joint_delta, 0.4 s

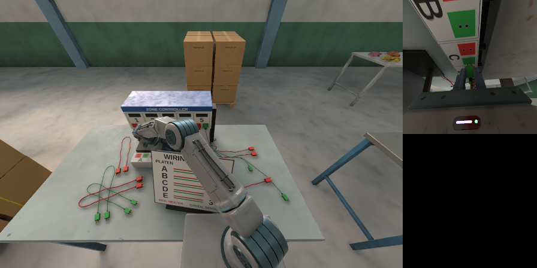R joints -37 64 19 63 -42 91 -27, 520 335 100, 1 -64 -77, 100 2 0, 19. Torso joints 601. Base. Camera 5 151 766, 71 1 -70, 1 -100 0

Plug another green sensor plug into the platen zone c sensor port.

R502497500507500496502481 B500500500
